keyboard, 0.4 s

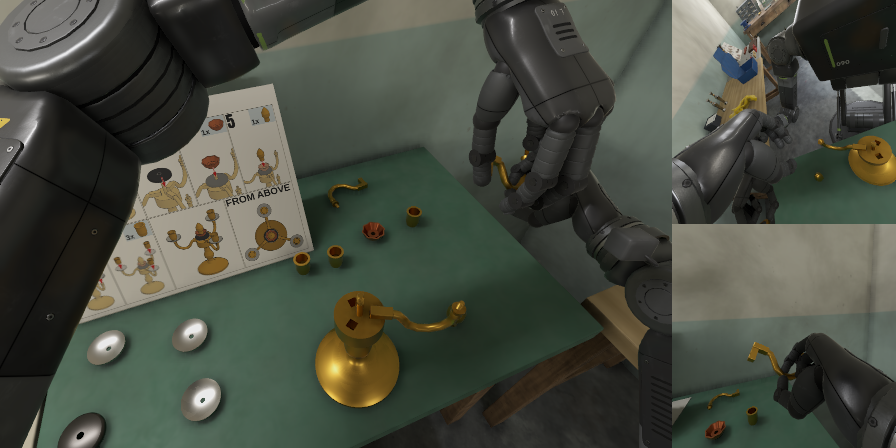R 236 321 364, -59 51 62, 32 -56 77, 0, tips 18 35 106, 19 53 108, 7 45 62, -10 42 56, -22 41 51. L 145 201 230, -4 100 -6, -49 3 87, 24, tips 15 -27 125, 24 -66 126, 6 -66 125, -10 -40 66, -21 -39 59. Base. Head 9 38. Camera 505, -2 74 68, 100 3 0

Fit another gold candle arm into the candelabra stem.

R> a14 r3 s8 i3 q4 j1 L> a8 r7 s3 q6 x1
